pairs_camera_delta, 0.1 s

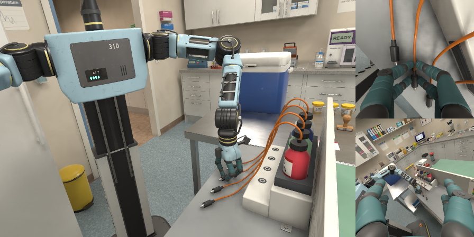R -230 -159 253, 88 3 48, 34 67 -66, 112, tips 19 -66 131, 19 66 131, -19 66 131, -19 -66 131. L 187 202 739, 13 92 38, 40 30 -87, 0, tips 18 8 131, 19 -8 131, -19 -12 129, -19 12 129. Base. Camera 491, -10 -92 -37

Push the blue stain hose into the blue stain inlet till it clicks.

R: position x=+1 y=+0 z=+0 rotation rx=-0.1 ry=+0.0 rz=+0.0 | L: position x=+0 y=-6 z=-2 rotation rx=-0.2 ry=+3.9 rz=-2.9 grip=-1 thumb thumb_x=+0 thumb_y=-41 thumb_z=-38 index index_x=+0 index_y=+49 index_z=-63 middle middle_x=+0 middle_y=+49 middle_z=-54 ring ring_x=+0 ring_y=-49 ring_z=-55 | base forward=+0 left=+0 turn_left=+0.0
